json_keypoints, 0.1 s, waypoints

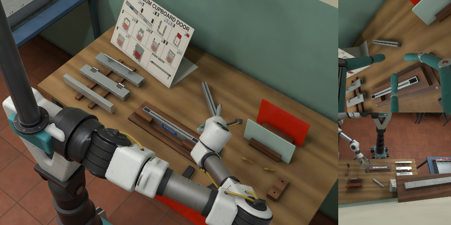R 531 -271 202, 65 31 -70, -67 -22 -71, 44, tips 0 -28 200, 25 14 200, -25 14 200. Base. Camera -410 -686 1569, 51 34 -79, 55 -84 0
{"arm": {"points": [453.4, -308.3, 285.7, 552.3, -264.3, 224.7, 509.8, -278.1, 179.2], "thumb": [0.0, -28.4, 199.8], "index": [24.6, 13.8, 199.8], "middle": [-24.6, 13.8, 199.8]}, "base": [0.0, 0.0, 0.000]}

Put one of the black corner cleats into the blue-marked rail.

{"arm": {"points": [435.2, -336.0, 262.5, 529.0, -300.1, 189.5, 483.0, -317.1, 149.5], "thumb": [0.0, -28.6, 199.8], "index": [24.2, 13.8, 199.4], "middle": [-24.2, 13.8, 199.4]}}
